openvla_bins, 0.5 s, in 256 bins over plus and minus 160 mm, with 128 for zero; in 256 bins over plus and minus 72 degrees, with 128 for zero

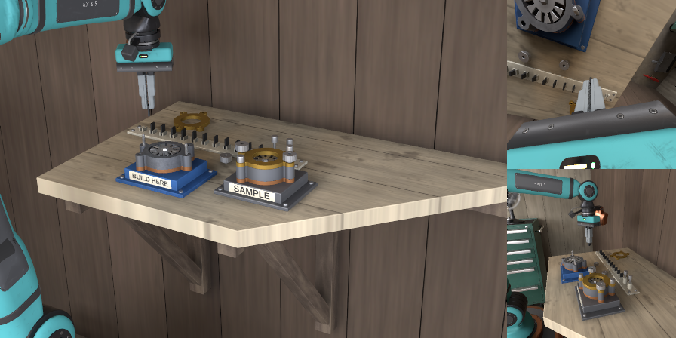R -218 -139 1750, 2 90 43, -100 3 -2, 3. Camera 712, -2 -91 -42

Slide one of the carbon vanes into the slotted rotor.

146 165 70 128 95 114 0
